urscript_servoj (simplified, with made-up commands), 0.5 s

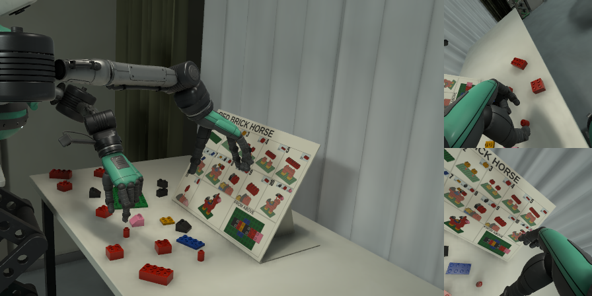R joints 24 101 -17 122 -103 52 -143, 474 -365 219, 0 0 -100, 100 0 0, 96, tips 15 -12 123, 21 106 124, 4 106 125, -13 107 122, -28 104 102. L joints 69 8 -89 107 46 -63 26, 306 -200 70, 0 2 -100, -27 96 2, 27, tips 14 -18 124, 15 -76 126, 6 -44 74, -10 -41 66, -21 -39 59. Torso joints 219. Camera -11 -1219 537, 48 83 -27, 87 -49 6
right: servoj([0.4252, 1.7624, -0.2966, 2.1305, -1.7990, 0.9062, -2.4954])
right: rq_move(0)
right: set_thumb([0.015, -0.012, 0.123])
right: set_index([0.021, 0.106, 0.124])
right: set_middle([0.004, 0.106, 0.125])
right: set_ring([-0.013, 0.107, 0.122])
right: set_little([-0.028, 0.104, 0.102])
left: servoj([1.2045, 0.1315, -1.5504, 1.8608, 0.7965, -1.0923, 0.4557])
left: rq_move(183)
left: set_thumb([0.014, -0.018, 0.124])
left: set_index([0.015, -0.076, 0.126])
left: set_middle([0.006, -0.044, 0.074])
left: set_ring([-0.010, -0.041, 0.066])
left: set_little([-0.021, -0.039, 0.059])
set_torso([0.219])

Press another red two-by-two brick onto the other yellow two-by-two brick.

right: servoj([0.4235, 1.7593, -0.2938, 2.1300, -1.8005, 0.9086, -2.4953])
left: servoj([1.1877, -0.1219, -1.5976, 1.5656, 0.9329, -0.9731, 0.1743])
left: rq_move(182)
left: set_thumb([0.015, -0.018, 0.124])
left: set_ring([-0.010, -0.041, 0.065])
